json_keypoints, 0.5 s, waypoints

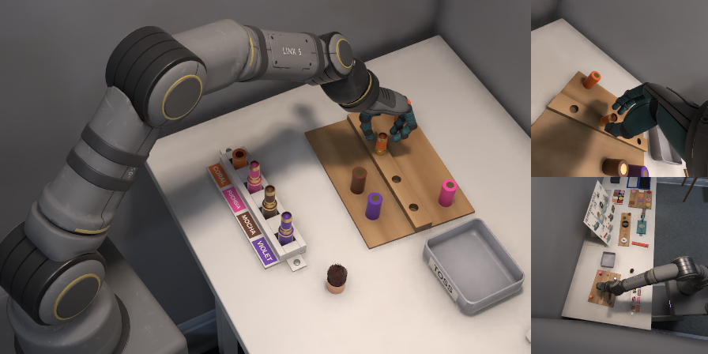R 611 12 63, 0 0 -100, 87 -50 0, 25, tips 13 20 105, 20 58 106, 5 58 105. Base. Camera -61 -569 1107, 36 48 -80, 80 -60 1
{"arm": {"points": [611.4, 12.3, 182.7, 591.4, 23.2, 62.7, 630.6, 0.9, 62.6], "thumb": [12.8, 20.4, 104.6], "index": [20.2, 57.9, 105.6], "middle": [5.4, 58.4, 105.2]}, "base": [0.0, 0.0, 0.000]}

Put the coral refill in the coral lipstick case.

{"arm": {"points": [611.3, 12.6, 169.5, 599.8, 18.7, 49.5, 622.2, 5.9, 49.5], "thumb": [13.0, 30.6, 104.7], "index": [20.2, 46.5, 105.7], "middle": [5.4, 48.9, 105.3]}, "base": [0.1, 0.0, 0.000]}
